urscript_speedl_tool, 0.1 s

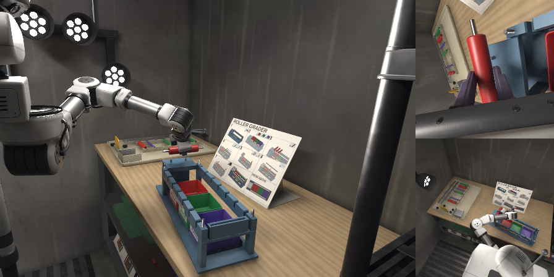R -86 327 1018, -2 68 74, 27 71 -65, 29. Base. Camera 516, 1 27 96, 100 -4 0

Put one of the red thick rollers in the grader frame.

speedl(in_tool([0.000, 0.000, 0.000, 0.00, 0.00, 0.00]), a=5)
rq_move(252)
set_base([-0.048, -0.099, -0.01])
